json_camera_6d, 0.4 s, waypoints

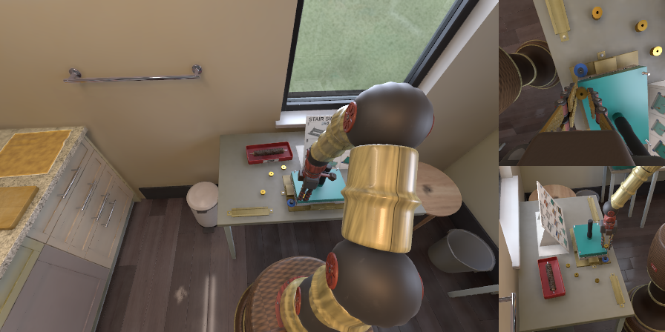R 242 129 947, 0 60 80, 14 -79 60, 23. Base. Camera 951, 0 -60 -80
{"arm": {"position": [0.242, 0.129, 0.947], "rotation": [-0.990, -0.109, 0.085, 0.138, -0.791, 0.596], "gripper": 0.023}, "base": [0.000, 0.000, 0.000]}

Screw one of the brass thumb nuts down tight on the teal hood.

{"arm": {"position": [0.242, 0.134, 0.955], "rotation": [-0.990, -0.108, 0.085, 0.138, -0.792, 0.595], "gripper": 0.013}, "base": [0.000, 0.000, 0.000]}
